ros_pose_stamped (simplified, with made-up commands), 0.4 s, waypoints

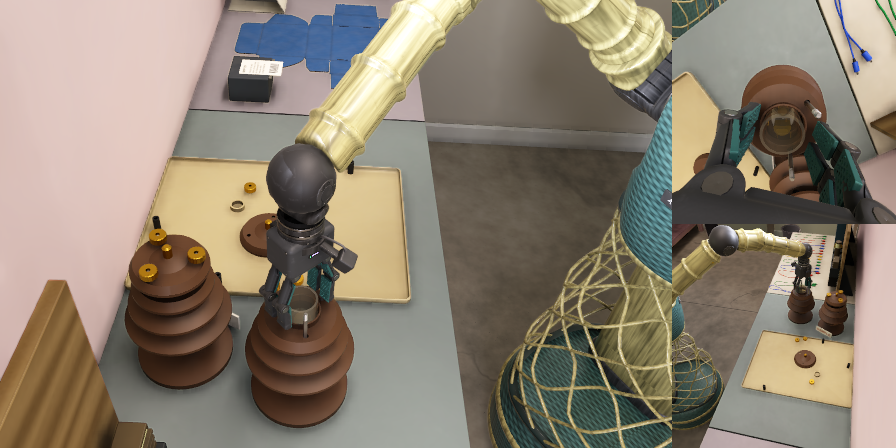R 908 -116 1035, 0 0 -100, 98 22 0, 69. Base. Camera 1189 420 1765, -39 -62 -69, -87 49 5
pose: {position: {x: 0.9082, y: -0.1162, z: 1.0351}, orientation: {x: 0.625, y: 0.781, z: 0.002, w: 0.001}}
gripper: {position: 0.0694}
base: {forward: 0.0000, left: 0.0000, turn_left: 0.000}

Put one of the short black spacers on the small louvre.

pose: {position: {x: 0.8912, y: -0.1340, z: 1.0993}, orientation: {x: 0.625, y: 0.781, z: 0.001, w: 0.001}}
